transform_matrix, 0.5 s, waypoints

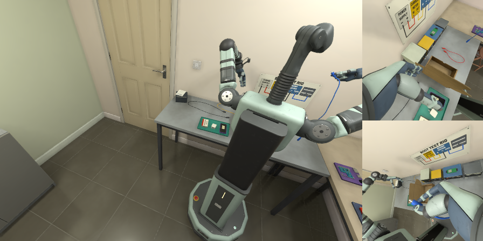R 464 -209 1384, -51 85 -16, 66 26 -70, 3, tips 13 28 104, 13 48 106, 6 38 54, -9 36 48. L 473 250 1172, -61 -42 -67, -79 23 57, 81, tips 13 10 103, 18 -89 104, 3 -89 105, -11 -90 102. Base. Camera -706 7 1666, 64 43 -64, 60 -80 7
right matrix: 0.548 0.664 -0.509 0.464 0.464 0.265 0.845 -0.209 0.696 -0.700 -0.163 1.384; gripper: 0.003; thumb: 0.013 0.028 0.104; index: 0.013 0.048 0.106; middle: 0.006 0.038 0.054; ring: -0.009 0.036 0.048
left matrix: 0.085 -0.789 -0.609 0.473 -0.880 0.227 -0.417 0.250 0.468 0.571 -0.675 1.172; gripper: 0.081; thumb: 0.013 0.010 0.103; index: 0.018 -0.089 0.104; middle: 0.003 -0.089 0.105; ring: -0.011 -0.090 0.102
base: 0.000 0.000 0.000

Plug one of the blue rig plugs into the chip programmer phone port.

right matrix: 0.548 0.664 -0.508 0.464 0.464 0.264 0.846 -0.210 0.696 -0.699 -0.163 1.384; gripper: 0.000; thumb: 0.014 0.035 0.102; index: 0.014 0.040 0.103
left matrix: 0.085 -0.789 -0.608 0.473 -0.880 0.227 -0.417 0.250 0.468 0.571 -0.675 1.172
base: 0.008 -0.005 0.000
